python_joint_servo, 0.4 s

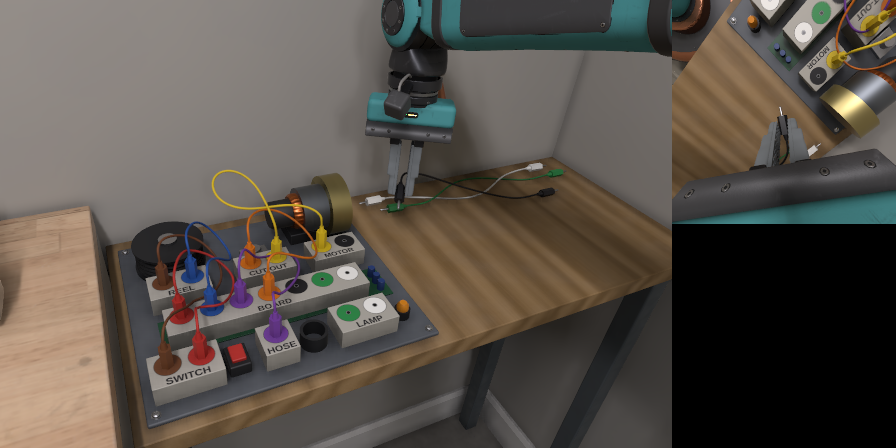R joints -16 5 100 4 80 33, 651 186 93, -12 4 -99, 31 95 0, 13. Camera 52 408 461, 80 -18 -57, -18 -98 5
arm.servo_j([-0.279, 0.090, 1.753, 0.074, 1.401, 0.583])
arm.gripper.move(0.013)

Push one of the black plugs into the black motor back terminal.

arm.servo_j([-0.322, -0.040, 1.863, -0.016, 1.186, 0.122])
arm.gripper.move(0.000)
